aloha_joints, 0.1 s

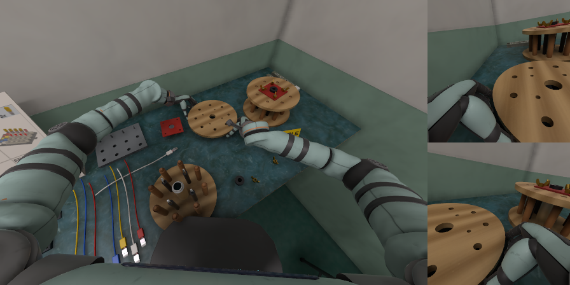R joints 52 39 -58 108 38 -85 141, 543 -54 14, 26 52 -82, 89 -46 0, 62, tips 11 -11 103, 12 89 104, 5 37 63. L joints 65 42 -57 59 123 -52 9, 631 127 14, -24 -52 -82, -91 41 0, 61, tips 11 11 103, 12 -89 104, 5 -37 63. Torso joints 236. Base. Head 3 49. Camera 140 4 498, 55 3 -83, 5 -100 -1
[1.134, 0.740, -0.988, 1.033, 2.154, -0.909, 0.156, 0.75, 0.011, 0.011, 0.103, 0.012, -0.089, 0.104, 0.005, -0.037, 0.063, 0.915, 0.682, -1.009, 1.892, 0.672, -1.479, 2.456, 0.76, 0.011, -0.011, 0.103, 0.012, 0.089, 0.104, 0.005, 0.037, 0.063, 0.236, 0.000, 0.000, 0.000, 0.052, 0.848]

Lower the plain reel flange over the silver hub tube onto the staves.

[1.139, 0.749, -0.990, 1.049, 2.151, -0.910, 0.171, 0.74, 0.013, 0.010, 0.103, 0.014, -0.089, 0.104, 0.005, -0.037, 0.063, 0.920, 0.682, -1.003, 1.899, 0.685, -1.492, 2.456, 0.73, 0.014, -0.010, 0.103, 0.013, 0.089, 0.104, 0.005, 0.036, 0.063, 0.236, 0.000, 0.000, 0.000, 0.051, 0.848]
